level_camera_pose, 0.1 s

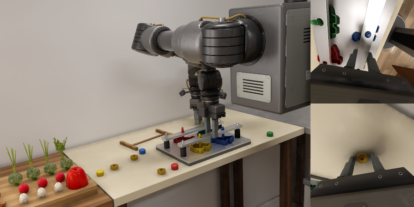R 174 492 1566, 0 100 0, 39 0 92, 47. L 182 438 1216, 0 100 0, 54 0 -84, 29. Base. Camera 1347, -2 24 97, 100 8 0
R544623642500600500539500592047 L546609554500600500554500416029 B500500500

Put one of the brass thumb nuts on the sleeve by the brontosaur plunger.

L546611554500600500553500416019
